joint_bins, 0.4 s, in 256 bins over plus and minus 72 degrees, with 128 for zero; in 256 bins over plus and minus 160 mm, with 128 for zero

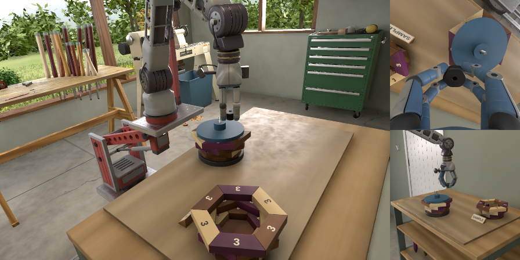R joints 18 22 97 0 62 -141, 807 -171 197, 0 0 -100, -54 84 0, 24, tips 18 -20 146, 18 20 146, -18 21 146, -18 -21 146. Torso joints 382. Base. Camera 1175 -736 472, -61 67 -43, 76 64 -8

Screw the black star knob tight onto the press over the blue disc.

125 115 147 128 122 89 19 128 128 128 128 128 128 128 128 128 128 128 128 128 128 128 128
